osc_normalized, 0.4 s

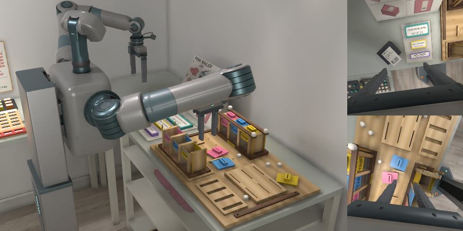R 543 -86 157, 0 0 -100, -99 -14 0, 58. L 456 445 269, 0 0 -100, 0 -100 0, 128. Base. Camera -305 -1423 1040, 41 80 -45, 89 -46 -1

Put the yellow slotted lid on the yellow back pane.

[0.352, -0.463, -0.147, -0.005, -0.004, 0.247, 0.09, 0.000, 0.000, 0.000, 0.000, 0.000, 0.000, -1.00, 0.000, 0.000, 0.000]
